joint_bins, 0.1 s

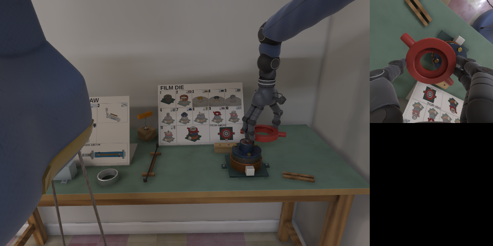R joints 96 68 -121 99 -65 -2 -6, 663 -590 977, 0 -1 -100, -59 81 -1, 111, tips 0 -70 177, 15 64 178, -15 64 178. Torso joints 913. Base. Camera -254 -434 1410, 90 15 -41, 15 -99 -4

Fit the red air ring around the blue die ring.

128 127 128 135 127 124 123 161 128 128 128 128 128 128 128 128 128 128 128 128 128
